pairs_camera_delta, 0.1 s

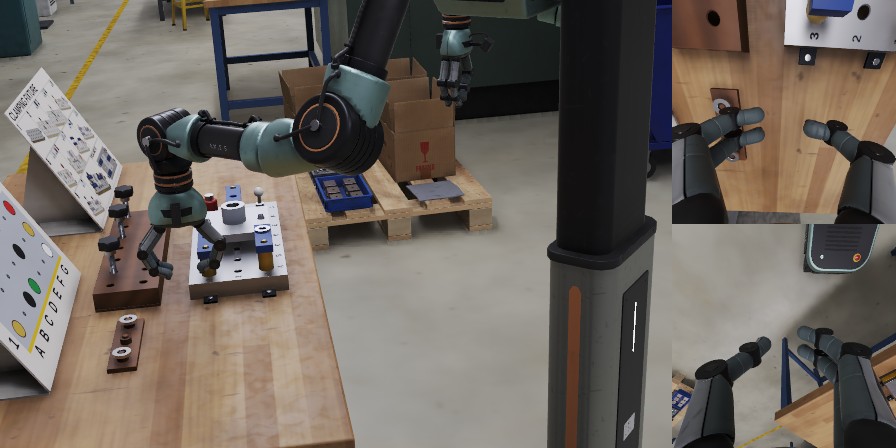R 259 -270 2065, 6 93 36, -54 34 -77, 28, tips 0 -23 145, 12 22 146, -12 22 146. L -242 81 1566, 6 93 37, 99 -10 8, 38, tips 0 28 129, 12 -27 131, -12 -27 131. Base. Camera 692, -6 -93 -37

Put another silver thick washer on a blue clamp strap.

R: position x=+0 y=+0 z=+0 thumb thumb_x=+0 thumb_y=+0 thumb_z=+0 index index_x=+0 index_y=+0 index_z=+0 middle middle_x=+0 middle_y=+0 middle_z=+0 | L: position x=-33 y=+36 z=-42 rotation rx=+0.0 ry=-0.1 rz=+0.2 thumb thumb_x=+0 thumb_y=+1 thumb_z=+0 index index_x=+0 index_y=+0 index_z=+0 middle middle_x=+0 middle_y=-1 middle_z=+0 | base forward=+0 left=+0 turn_left=+0.0
